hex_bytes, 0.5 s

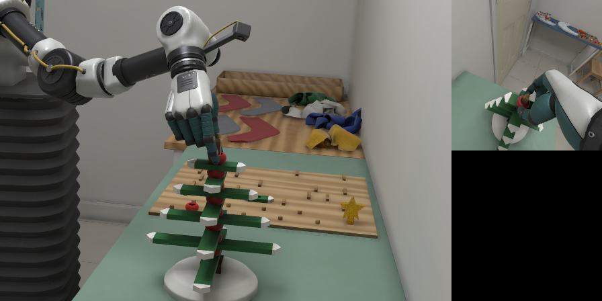R -2 278 976, 34 94 -4, -12 0 -99, 13, tips 15 27 124, 15 65 125, 7 45 63, -10 42 56, -22 42 51. Base. Camera 513, 1 27 96, 100 -5 0

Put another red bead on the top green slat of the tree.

800800800800800800C187EA7008287E79108358007F28408057EB8368087E681B800800800
